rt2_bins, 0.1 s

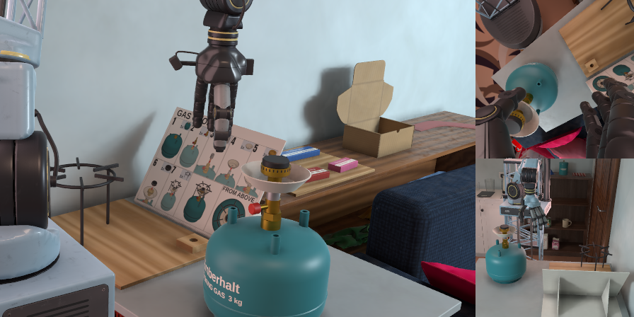R 587 233 1092, -2 -1 -100, 50 87 -2, 128, tips 0 -67 175, 30 97 175, 0 84 178, -30 67 187. Camera -215 -838 1454, 60 74 -30, 79 -61 7

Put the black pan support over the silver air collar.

0 123 148 120 128 128 137 36 128 128 128 128 128 128 128 130 128 128 124 128
